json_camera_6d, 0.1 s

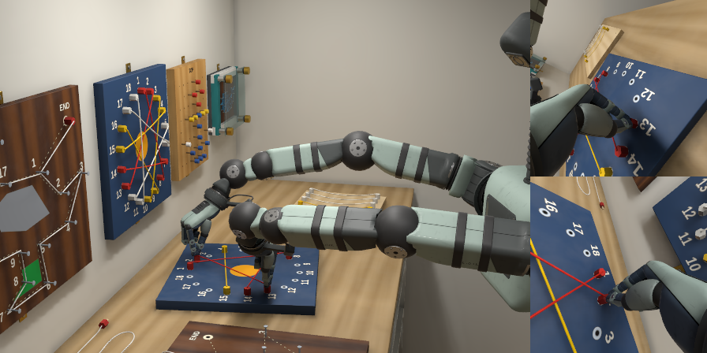R -161 174 1642, -5 97 25, -88 7 -46, 0, tips 13 37 105, 14 45 106, 5 37 59, -8 34 53. L 5 220 1479, 1 94 33, -27 32 -91, 0, tips 13 -34 105, 14 -42 105, 5 -36 59, -8 -34 53. Base. Camera 1482, -1 -96 -27
{"right": {"position": [-0.161, 0.174, 1.642], "rotation": [0.463, 0.247, -0.851, -0.884, 0.070, -0.461], "gripper": 0.000, "thumb": [0.013, 0.037, 0.105], "index": [0.014, 0.045, 0.106], "middle": [0.005, 0.037, 0.059], "ring": [-0.008, 0.034, 0.053]}, "left": {"position": [0.005, 0.220, 1.479], "rotation": [0.963, 0.080, -0.256, -0.268, 0.318, -0.909], "gripper": 0.000, "thumb": [0.013, -0.034, 0.105], "index": [0.014, -0.042, 0.105], "middle": [0.005, -0.036, 0.059], "ring": [-0.008, -0.034, 0.053]}, "base": [0.000, 0.000, 0.000]}

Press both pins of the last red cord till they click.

{"right": {"position": [-0.162, 0.186, 1.647], "rotation": [0.463, 0.243, -0.852, -0.885, 0.086, -0.457], "gripper": 0.000, "thumb": [0.012, 0.040, 0.104], "index": [0.015, 0.040, 0.104], "middle": [0.005, 0.036, 0.059], "ring": [-0.008, 0.034, 0.053]}, "left": {"position": [0.005, 0.231, 1.482], "rotation": [0.963, 0.068, -0.260, -0.268, 0.313, -0.911], "gripper": 0.000, "thumb": [0.013, -0.037, 0.103], "index": [0.015, -0.037, 0.104], "middle": [0.005, -0.036, 0.060], "ring": [-0.008, -0.034, 0.053]}, "base": [0.000, 0.000, 0.000]}
